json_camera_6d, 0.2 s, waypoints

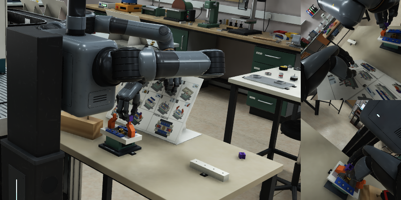R -83 63 1770, -6 96 29, -63 19 -75, 17, tips 17 28 123, 25 62 125, 6 62 124, -14 43 56. L 78 -49 1970, -8 95 29, -44 -30 85, 19, tips 17 -29 123, 25 -64 125, 6 -64 125, -13 -41 67. Base. Camera 734, 8 -95 -29
{"right": {"position": [-0.083, 0.063, 1.770], "rotation": [0.774, 0.228, -0.591, -0.630, 0.188, -0.753], "gripper": 0.017, "thumb": [0.017, 0.028, 0.123], "index": [0.025, 0.062, 0.125], "middle": [0.006, 0.062, 0.124], "ring": [-0.014, 0.043, 0.056]}, "left": {"position": [0.078, -0.049, 1.970], "rotation": [-0.895, 0.061, -0.442, -0.439, -0.297, 0.848], "gripper": 0.019, "thumb": [0.017, -0.029, 0.123], "index": [0.025, -0.064, 0.125], "middle": [0.006, -0.064, 0.125], "ring": [-0.013, -0.041, 0.067]}, "base": [0.000, 0.000, 0.000]}

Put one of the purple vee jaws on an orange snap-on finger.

{"right": {"position": [-0.083, 0.069, 1.772], "rotation": [0.774, 0.227, -0.591, -0.630, 0.188, -0.753], "gripper": 0.003, "thumb": [0.018, 0.037, 0.121], "index": [0.025, 0.058, 0.123], "middle": [0.006, 0.056, 0.123], "ring": [-0.013, 0.042, 0.056]}, "left": {"position": [0.078, -0.049, 1.970], "rotation": [-0.893, 0.063, -0.446, -0.443, -0.298, 0.846], "gripper": 0.020, "thumb": [0.017, -0.029, 0.123], "index": [0.025, -0.065, 0.125], "middle": [0.006, -0.064, 0.125], "ring": [-0.013, -0.041, 0.067]}, "base": [0.000, 0.000, 0.000]}
